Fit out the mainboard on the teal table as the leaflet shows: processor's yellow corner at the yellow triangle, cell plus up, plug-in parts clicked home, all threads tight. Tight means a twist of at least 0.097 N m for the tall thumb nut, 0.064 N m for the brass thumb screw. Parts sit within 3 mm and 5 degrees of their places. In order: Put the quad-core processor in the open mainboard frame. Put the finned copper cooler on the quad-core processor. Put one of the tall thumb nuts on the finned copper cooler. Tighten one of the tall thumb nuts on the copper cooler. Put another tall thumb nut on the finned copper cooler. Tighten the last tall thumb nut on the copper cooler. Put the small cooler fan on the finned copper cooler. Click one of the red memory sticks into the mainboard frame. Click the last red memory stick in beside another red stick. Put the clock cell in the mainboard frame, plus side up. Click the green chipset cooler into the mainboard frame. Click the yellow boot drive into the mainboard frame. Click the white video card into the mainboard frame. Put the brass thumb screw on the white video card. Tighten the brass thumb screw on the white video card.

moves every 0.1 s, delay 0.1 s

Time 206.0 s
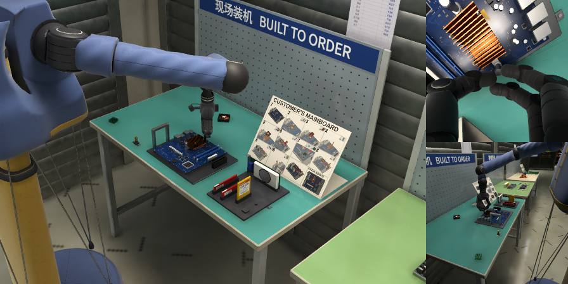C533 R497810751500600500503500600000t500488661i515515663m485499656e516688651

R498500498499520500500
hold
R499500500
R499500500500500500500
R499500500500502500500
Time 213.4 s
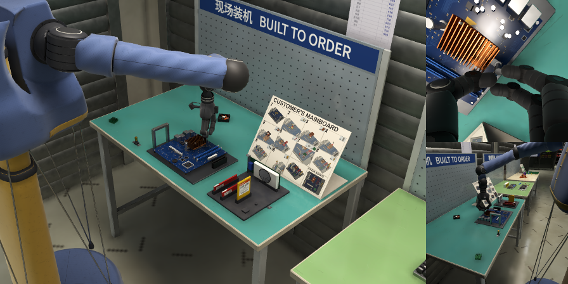C533 R497810750500600499526500597000t500488659i515516662m485500655e517686652

hold
R498500501500511500500e500500500
R498500500500522500500
R497500500500527500500
R497500500500526500500
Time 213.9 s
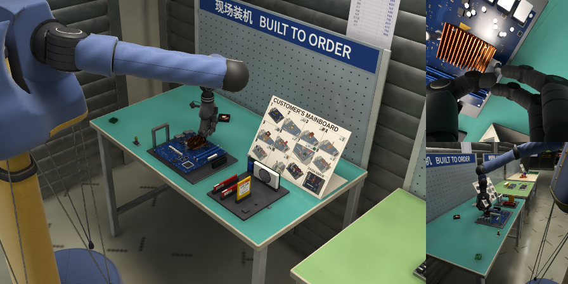C533 R497810750500600500545500589000t500488659i515515661m485500655e517686652

R497500501500516500500
R497500502500506500500
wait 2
R499498500
R499498500500500500500
Rt500520486i500478487m500493496
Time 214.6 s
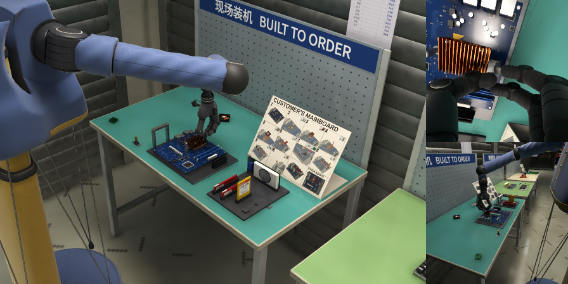C533 R497810750500600500561500579000t500489659i515515661m485500655e516688650

hold
R499498500
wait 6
Rt500519486
Rt500516489i500481489m500494496
R498499501500497500500t500506496i500492496m500498498
R498500503500492499500t500498500i500501500m500501500
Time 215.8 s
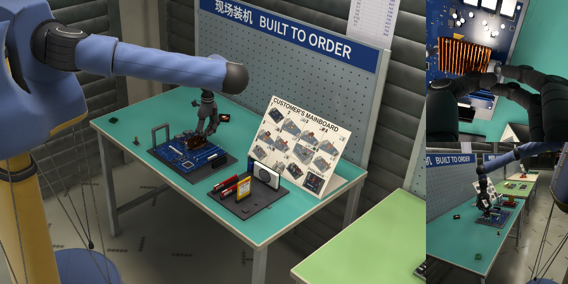C533 R497810749500600500561500580000t500489659i515515662m485500656e516688650

R498500504500483499500t500497500i500502500m500503500
R498500503500475500500t500496500i500504500m500504500
R498500503500467500500t500496500i500505500m500505500
R499499502500462499500t500494499i500505499m500513502e501493505
R499498502500466499500t500496499i500501499m500512503
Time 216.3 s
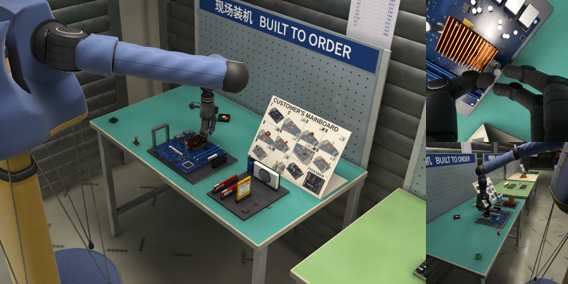C533 R497810751500600500522500598006t500484659i515519661m485505656e516687652

R499497502500473500500i500499499m500510503
R498499500500484500500m500505502
hold
Ri500499500m500502501
hold
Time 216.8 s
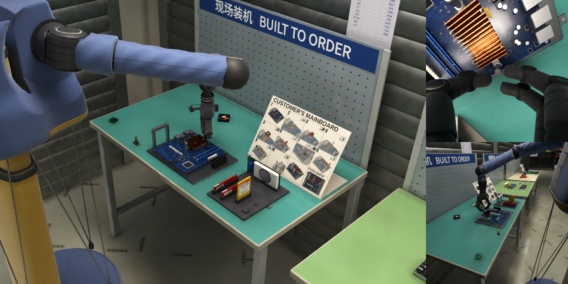C533 R497810751500600500488500599015t500480658i515518660m485517660e517685654

Rt500504500i500496500m500497501
R498498501t500505500i500495500m500495500
R497498501500501500500t500505500i500495500m500495500
Rt500504500i500495500m500495500
Rt500501500i500495500m500495500
Rt500499500i500499499m500495500
